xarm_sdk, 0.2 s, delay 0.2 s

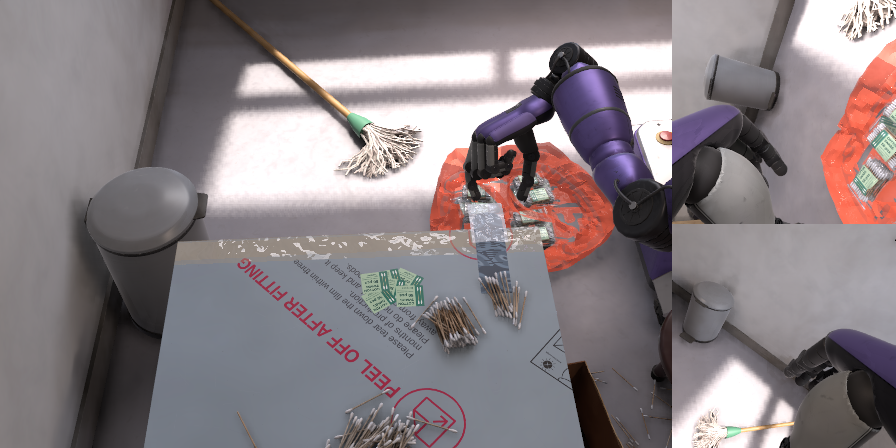R 759 -380 845, 0 0 -100, 100 0 0, 168, tips 26 -19 216, 37 182 218, 7 183 219, -22 184 213, -49 181 180. L 681 -31 211, 5 56 -83, -100 4 -3, 54, tips 26 -27 218, 26 -136 220, 11 -76 130, -18 -71 116, -37 -68 104. Camera 966 1268 1665, 6 -64 -77, -100 0 -7
right.set_servo_cartesian([759.4, -379.7, 845.4, -179.9, -0.1, 90.0])
right.set_gripper_position(850)
right.move_thumb(26.3, -18.6, 216.2)
right.move_index(36.8, 182.4, 218.3)
right.move_middle(7.0, 183.2, 219.3)
right.move_ring(-21.9, 183.9, 212.8)
right.move_little(-49.1, 180.8, 180.0)
left.set_servo_cartesian([680.6, -31.1, 211.0, -177.9, 34.1, -90.9])
left.set_gripper_position(271)
left.move_thumb(26.1, -26.6, 217.9)
left.move_index(26.1, -136.4, 219.7)
left.move_middle(11.3, -76.1, 129.5)
left.move_ring(-17.6, -70.6, 115.7)
left.move_little(-37.2, -68.4, 104.5)

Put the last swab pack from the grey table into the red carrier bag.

right.set_servo_cartesian([759.5, -379.6, 845.5, -180.0, 0.0, 90.0])
right.move_thumb(26.1, -18.5, 216.2)
right.move_index(36.9, 182.3, 218.3)
right.move_middle(6.9, 183.1, 219.3)
right.move_ring(-22.0, 183.8, 212.8)
right.move_little(-49.1, 180.7, 180.1)
left.set_servo_cartesian([671.0, -25.1, 244.2, -179.1, 36.0, -90.7])
left.move_thumb(26.0, -26.4, 217.9)
left.move_middle(11.2, -76.0, 129.4)
left.move_ring(-17.7, -70.6, 115.2)
left.move_little(-36.5, -68.6, 104.5)
